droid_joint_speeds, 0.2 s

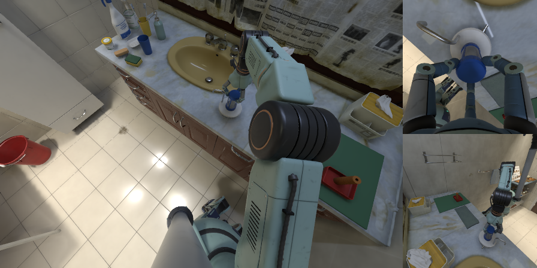R joints -56 53 51 -7 72 99, 355 557 134, 0 1 -100, 76 -66 -1, 48, tips 0 -30 146, 31 15 146, -26 18 145. Torso joints 248. Camera 2 260 671, 19 34 -92, 87 -49 0

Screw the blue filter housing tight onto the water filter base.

[0.00, 0.00, 0.00, 0.00, 0.00, 0.00, 0.71, 0.000, -0.174, 0.091, 0.234, 0.100, 0.141, -0.193, 0.138, 0.136, 0.000]
